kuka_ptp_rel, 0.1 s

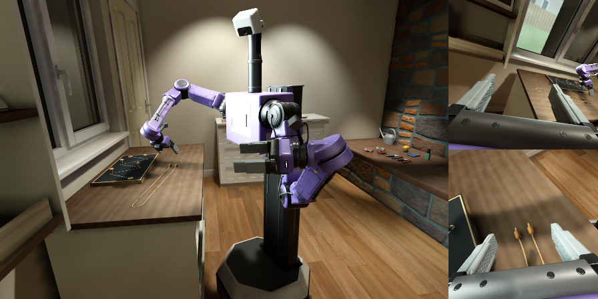R joints 121 40 35 102 -31 -123 38, 406 -357 112, -46 -53 -71, -76 65 1, 94. L joints 4 17 -111 121 55 127 -78, 361 460 291, 81 -59 -7, -57 -81 15, 94. Torso joints 691. Base. Camera 626 975 473, -38 -89 -27, -92 40 -4

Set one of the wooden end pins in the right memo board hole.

R: PTP_REL {A1 -0.74, A2 -0.35, A3 -0.35, A4 0.32, A5 -1.94, A6 -0.25, A7 -0.96}
